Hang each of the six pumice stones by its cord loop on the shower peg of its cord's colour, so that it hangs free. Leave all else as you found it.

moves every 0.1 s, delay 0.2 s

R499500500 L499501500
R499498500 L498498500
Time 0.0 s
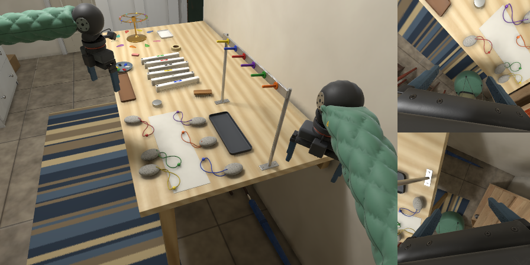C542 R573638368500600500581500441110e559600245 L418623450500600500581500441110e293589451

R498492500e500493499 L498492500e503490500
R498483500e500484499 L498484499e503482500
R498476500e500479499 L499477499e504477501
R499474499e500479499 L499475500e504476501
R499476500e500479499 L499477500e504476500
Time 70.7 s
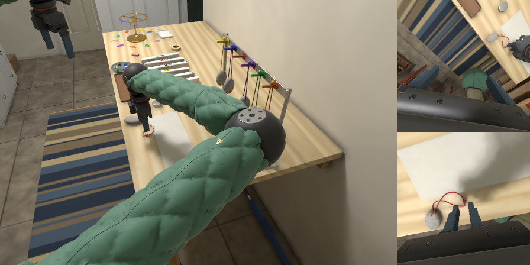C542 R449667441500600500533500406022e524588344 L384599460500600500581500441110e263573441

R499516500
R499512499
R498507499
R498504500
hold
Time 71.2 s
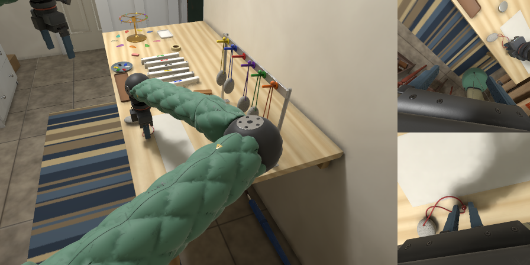C542 R449674441500600500533500406022e524593345 L384599460500600500581500441110e263573441

hold
R499500500500500500478
hold
hold
hold
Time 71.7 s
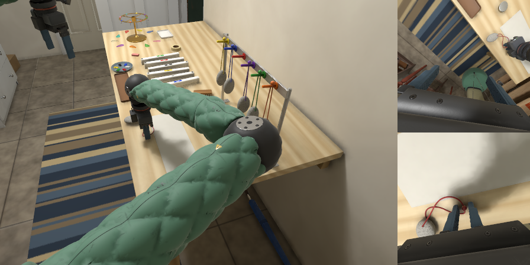C542 R448675441500600500533500406014e524594345 L384599460500600500581500441110e263573441

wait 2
R499495492
R499488484
R498480475
R498474470
R498468475
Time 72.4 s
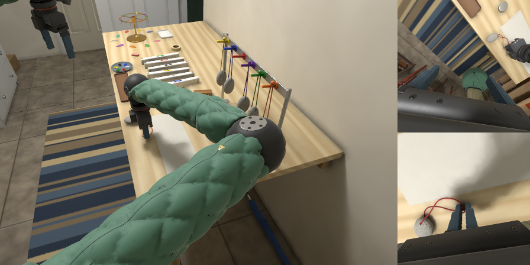C542 R448673438500600500533500406010e526592343 L384599460500600500581500441110e263573441

R499465485e507476488
R498465494e502477494
R497464501
R495466513
R492467524
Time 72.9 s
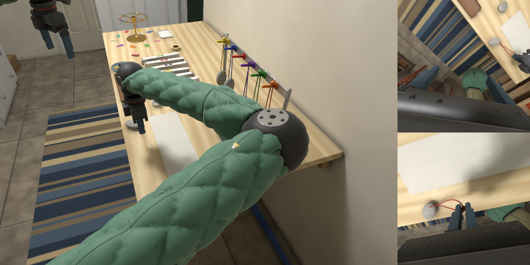C542 R448655428500600501533501406010e531581336 L384599460500600500581500441110e263573441

R490470530
R490470530
R493464520
R497458510
R504453503e496475496
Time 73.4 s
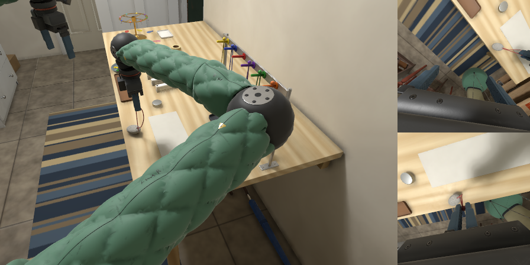C542 R445638440500600500533500406010e523574343 L384599460500600500581500441110e263573441

R511451501e499474492
R520453502e503479489
R527455503e504481488
R536456504e506483486
R542459503e507485485
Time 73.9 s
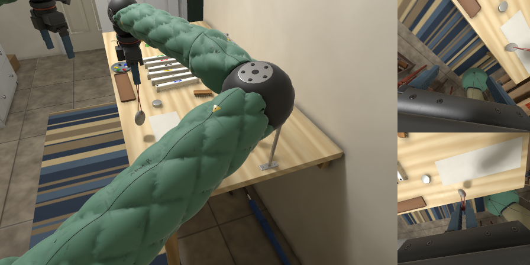C542 R449614443500600500533500406010e522562341 L384599460500600500581500441110e263573441

R550462504e508487484
R557463506e508489485
R558467506e507491487
R557470506e504492491
R559473507e503493492
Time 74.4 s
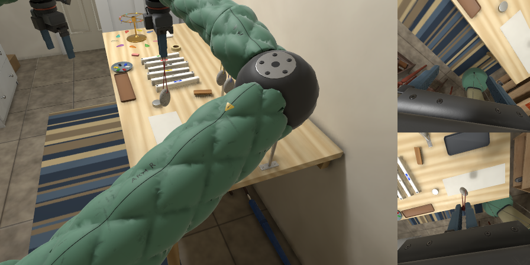C542 R474592445500600500533500406010e526555332 L384599460500600500581500441110e263573441

R556477508
R551479508
R544482508
R536485508
R528489507
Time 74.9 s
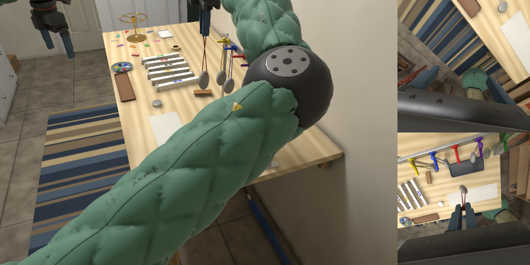C542 R505578449499600500533500406010e527552329 L384599460500600500581500441110e263573441

R521492506
R514495505
R506498503
hold
hold
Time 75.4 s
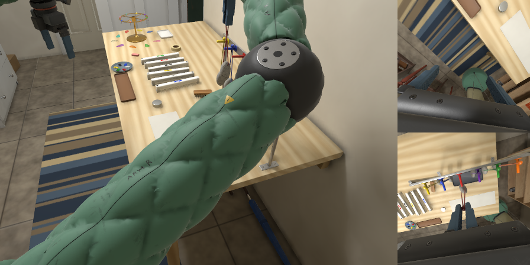C542 R520572452500600500533500406010e525550332 L384599460500600500581500441110e263573441

R498500499
hold
hold
hold
hold
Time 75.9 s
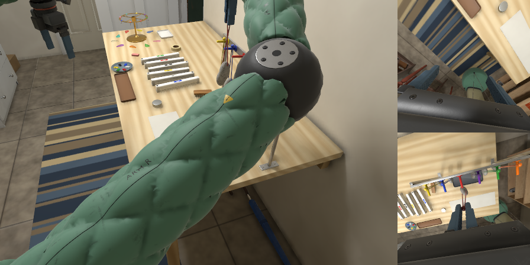C542 R521572453500600500533500406010e525550332 L384599460500600500581500441110e263573441

hold
hold
hold
hold
R504500502
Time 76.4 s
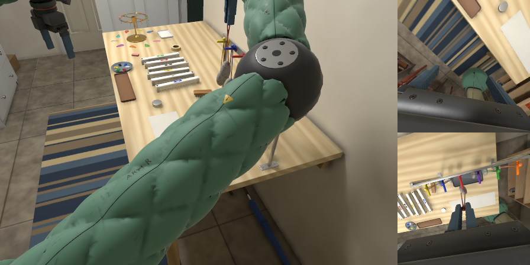C542 R521572453500600500533500406010e525550332 L384599460500600500581500441110e263573441

R509500504
R511500504
R511500504
R512501504
R512501504
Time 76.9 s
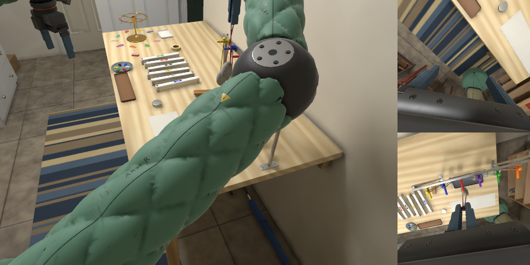C542 R525572454500600500533500406010e524551333 L384599460500600500581500441110e263573441

R511502504
R510502504
R505501502
R501500500
hold
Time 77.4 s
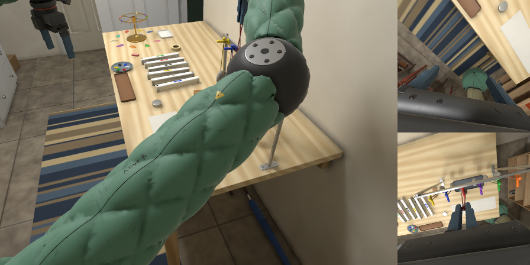C542 R532573456500600500533500406010e522552336 L384599460500600500581500441110e263573441

hold
hold
R498511501
R498523501
R499536500
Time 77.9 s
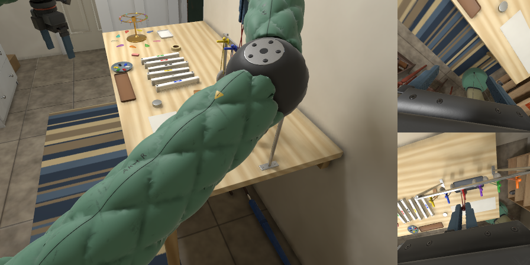C542 R532573456500600500533500406010e522552336 L384599460500600500581500441110e263573441

R499542500
R499542500
R498535500e508514497
R497524500
R498514500500500500512
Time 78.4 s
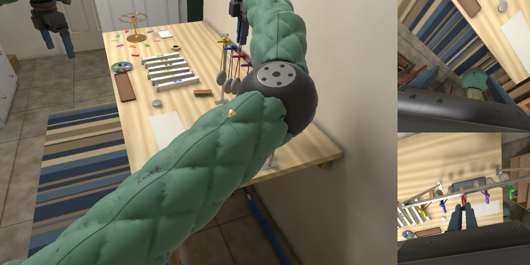C542 R532591457500600500533500406010e527561334 L384599460500600500581500441110e263573441

R499506499
hold
hold
hold
hold
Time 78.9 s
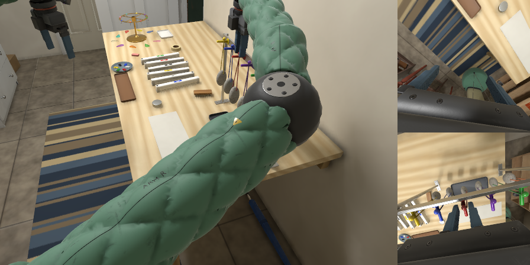C542 R532598457500600500533500406022e529563333 L384599460500600500581500441110e263573441

R490499497
R481497494
R468494489
R455492485500500500540
R447489481500500500540
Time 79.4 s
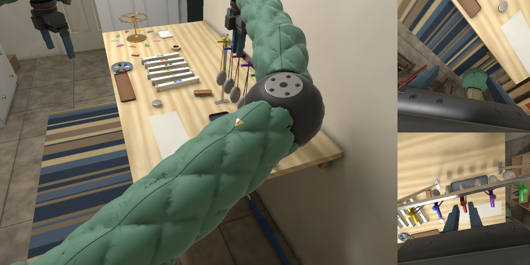C542 R529598456500600500533500406022e529563332 L384599460500600500581500441110e263573441

R445486480500500500540
R446485482500500500540e499487494
R452487484499500501540e497487496
R462490487499500501538
R476493491
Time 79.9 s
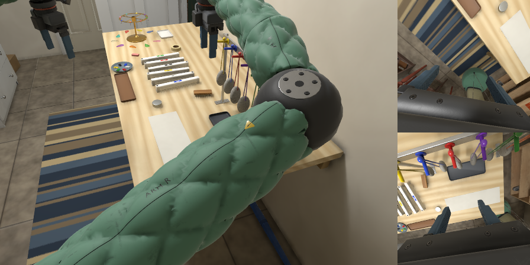C542 R503591447501600501533500406072e532558326 L384599460500600500581500441110e263573441

R488497496
R495499499
hold
hold
hold
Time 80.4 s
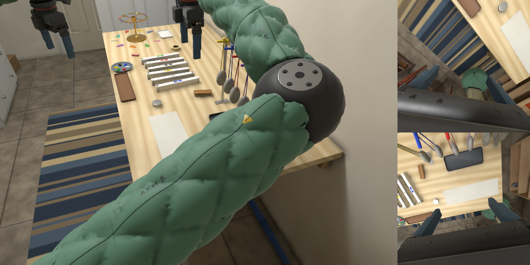C542 R492588443500600500533500406110e531555326 L384599460500600500581500441110e263573441

hold
hold
hold
hold
hold
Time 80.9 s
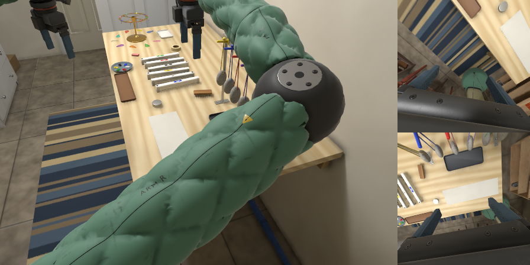C542 R492588443500600500533500406110e531555326 L384599460500600500581500441110e263573441

hold
hold
hold
hold
hold
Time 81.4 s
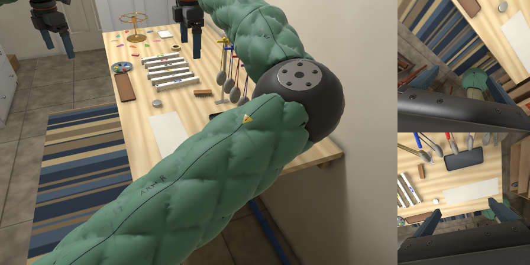C542 R492588443500600500533500406110e531555326 L384599460500600500581500441110e263573441

hold
hold
hold
hold
hold
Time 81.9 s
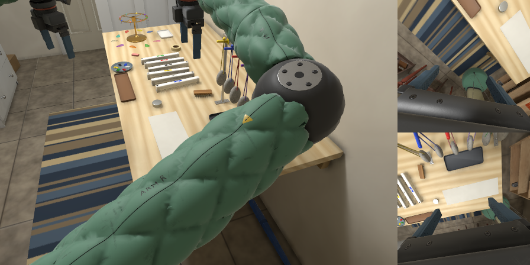C542 R492588443500600500533500406110e531555326 L384599460500600500581500441110e263573441

hold
hold
hold
hold
hold
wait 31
done
